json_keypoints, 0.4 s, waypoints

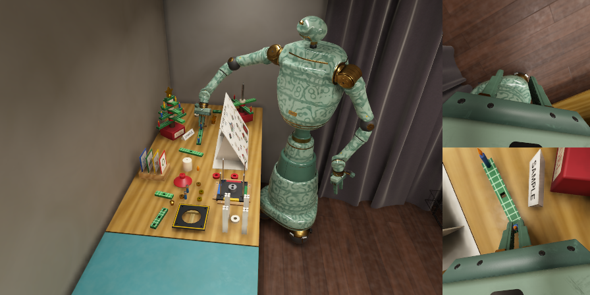R 409 -552 828, 38 22 -90, 50 -87 0, 10. L 25 339 578, -5 19 -98, 100 2 -4, 54. Base. Camera 1627 948 1954, -57 -60 -56, -73 68 0
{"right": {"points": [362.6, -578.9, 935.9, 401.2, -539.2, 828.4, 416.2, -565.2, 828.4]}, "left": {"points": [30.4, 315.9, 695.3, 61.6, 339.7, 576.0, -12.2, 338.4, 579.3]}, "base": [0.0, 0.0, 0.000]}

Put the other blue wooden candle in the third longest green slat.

{"right": {"points": [362.9, -579.1, 922.5, 404.0, -543.7, 815.0, 414.1, -561.2, 815.0]}, "left": {"points": [30.3, 315.9, 695.3, 61.5, 339.7, 576.0, -12.3, 338.4, 579.3]}, "base": [0.1, 0.1, 0.000]}
